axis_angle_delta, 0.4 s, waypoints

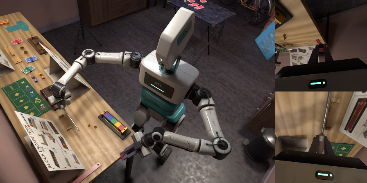R 516 -501 82, -5 -25 -97, 98 -21 0, 23. L 529 63 131, 52 -42 -74, 42 88 -21, 21. Base. Camera 872 314 1192, -55 -34 -76, -61 79 8

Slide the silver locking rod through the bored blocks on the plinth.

right position: -5.4 0.7 0.3; rotation: 0.19 0.14 0.97 2.2; gripper: 0.0
left position: -2.9 -1.3 -1.5; rotation: -0.52 0.72 0.47 29.4; gripper: 0.0
base: 0.0 0.0 0.0
